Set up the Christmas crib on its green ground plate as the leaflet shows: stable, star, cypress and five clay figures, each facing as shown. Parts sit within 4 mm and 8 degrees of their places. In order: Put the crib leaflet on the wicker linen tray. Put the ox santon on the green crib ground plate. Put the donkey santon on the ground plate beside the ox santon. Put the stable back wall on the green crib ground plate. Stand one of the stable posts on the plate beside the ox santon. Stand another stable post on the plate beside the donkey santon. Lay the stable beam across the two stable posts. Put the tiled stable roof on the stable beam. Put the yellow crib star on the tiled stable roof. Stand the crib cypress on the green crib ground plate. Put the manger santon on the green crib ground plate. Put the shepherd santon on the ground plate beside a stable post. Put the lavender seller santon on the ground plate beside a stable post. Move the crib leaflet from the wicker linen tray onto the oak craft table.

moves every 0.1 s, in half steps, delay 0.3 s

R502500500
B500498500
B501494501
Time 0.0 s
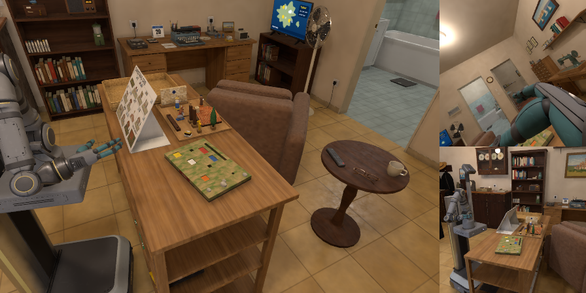C536 R414619410530502595593477471081t513490603i518589604m503590605e349572421

B502488501
B503482502
B504475503
B505469504
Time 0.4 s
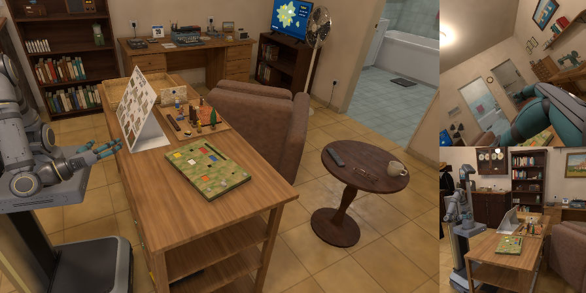C536 R415619409530502595593477471081t513490603i518589604m503590605e349572420

B505464504
B506459504
B507454505
B508449506
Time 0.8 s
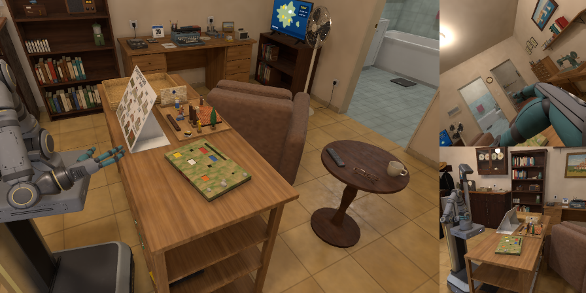C536 R420619399529502596593477472081t513490603i518589604m503590605e353572410

B509444506
B510441507
B510437507
B510434507
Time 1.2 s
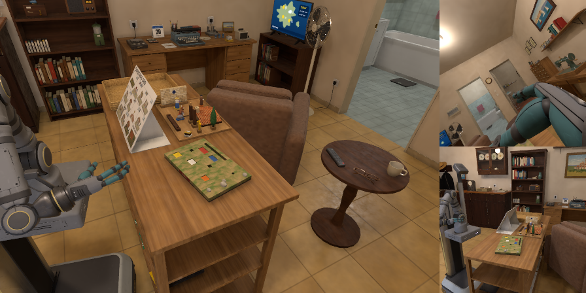C536 R428619381527502596594477474081t513490603i518589604m503590605e361572392

B510432508
B511430508
B511428508
B512427508
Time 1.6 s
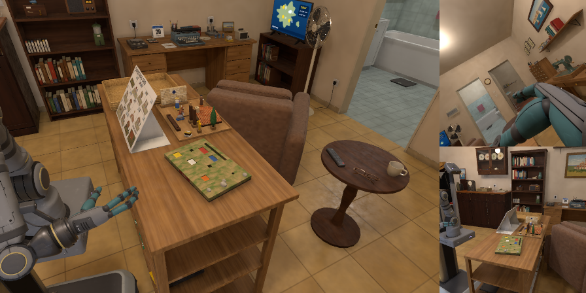C536 R439619357525502597594477476081t513490603i518589604m503590605e372572368

B512427508
B512427508
B511427509
B511429508
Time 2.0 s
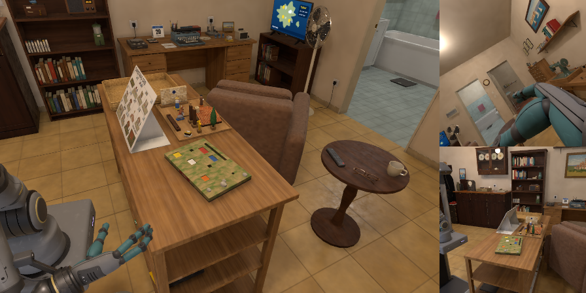C536 R453619331523502597595477478081t513490603i518589604m503590605e385572340

B511431508
B511433508
B510435507
B510438507
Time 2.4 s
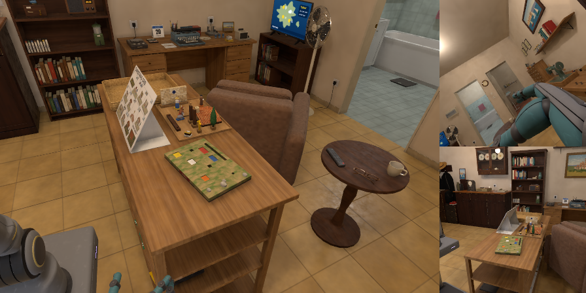C536 R467619304521502598595477480081t513490603i518589604m503590605e399572312

B509442507
B508446506
B507451505
B507456505
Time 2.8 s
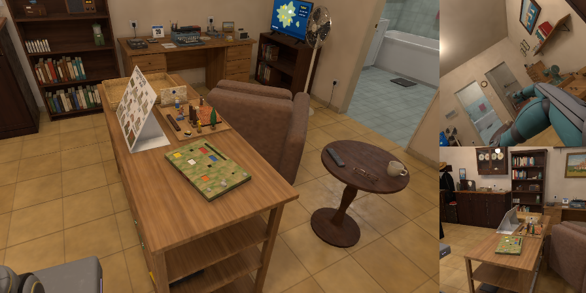C536 R480619281518502598596477483081t513490603i518589604m503590605e412572287

B506460505
B505466504
B505472503
B504478502
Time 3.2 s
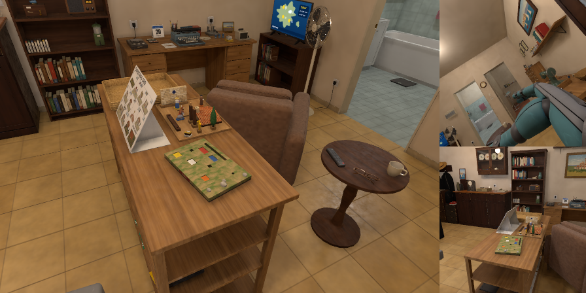C536 R490619264517502599596477484081t513490603i518589604m503590605e423572268

B503483502
B501490501
B500496500
hold
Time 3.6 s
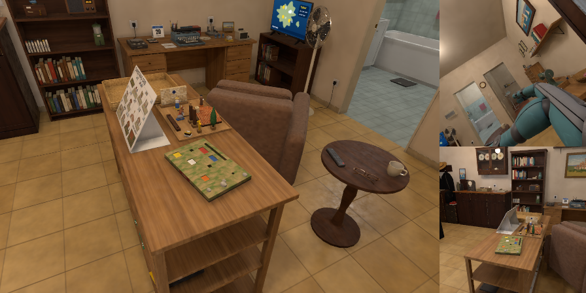C536 R496619255516502599596477485081t513490603i518589604m503590605e429572257

hold
hold
hold
R504500504498496502500
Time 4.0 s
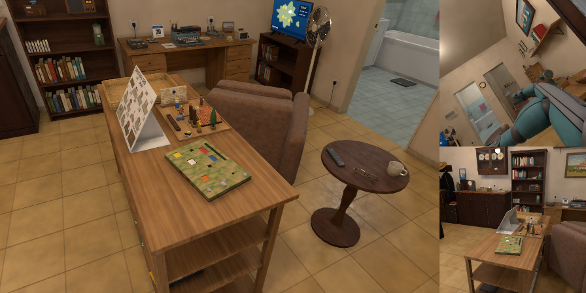C536 R497619254516502599596477485081t513490603i518589604m503590605e431572255

R509502509492488504500
R517506519483474509500
R524510529469460516500
R532516534455450523500e528506496
R540522536439442526500e536508500
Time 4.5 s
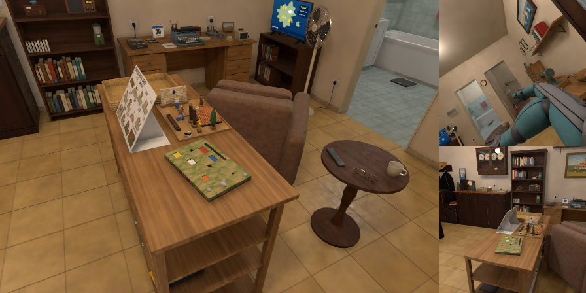C536 R497619255512504599597478489081t513490603i518589604m503590605e431572255

R550526533426438529500e546510503
R562524526411440526500e551512507
R575518517401446520500e555512515
R591506510392456511500e556512523
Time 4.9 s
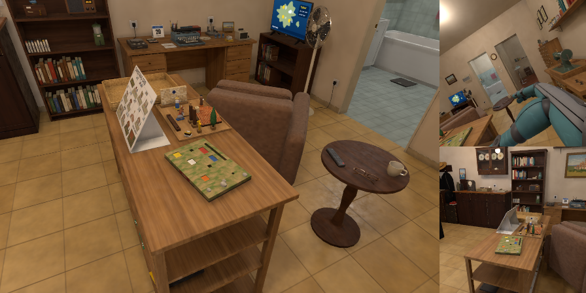C536 R501623260483528595598491520081t513490603i518589604m503590605e434573254

R605490506390466499500e556514529
R615470507393474487500e552514537
R617450511400482476500
R611434515412490467500
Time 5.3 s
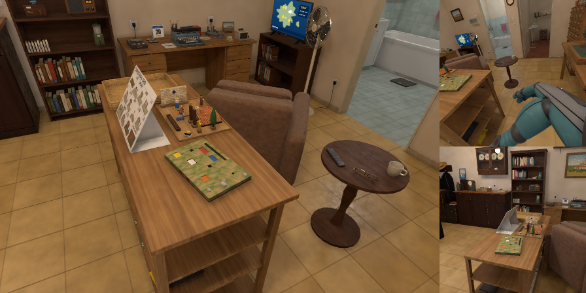C536 R512627261454566559587521545081t513490603i518589604m503590605e443575255

R597428520428494464500
R579430521444498465500
R557444519460498472500
R535462514477500481500
